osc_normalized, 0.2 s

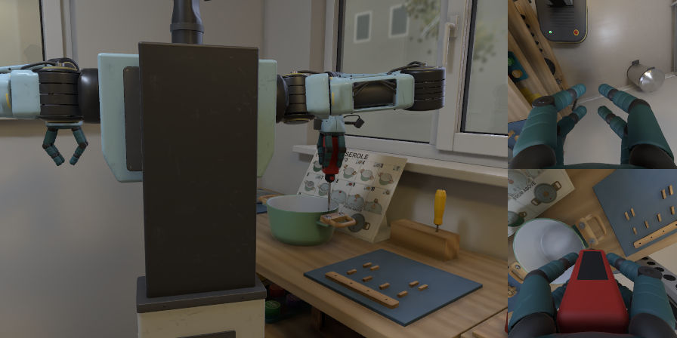R 291 -433 275, 0 1 -100, -99 16 0, 35, tips 20 -26 130, 19 26 130, -19 25 131, -19 -26 131. L 355 280 291, 0 0 -100, -1 100 0, 16, tips 19 16 131, 19 -16 131, -19 -16 131, -19 16 131. Base. Camera -795 90 446, 95 -26 -16, -26 -97 1

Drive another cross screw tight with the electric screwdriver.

[0.000, 0.002, -0.002, 0.000, 0.000, 0.000, 0.64, 0.000, 0.000, 0.000, 0.000, 0.000, 0.000, 0.000, 0.000, 0.000, 0.000, 0.000, 0.000, 0.000, 0.000, 0.000, 0.000, 0.000, 0.000, 0.71, 0.000, 0.000, 0.000, 0.000, 0.000, 0.000, 0.000, 0.000, 0.000, 0.000, 0.000, 0.000, 0.000, 0.000, 0.000]
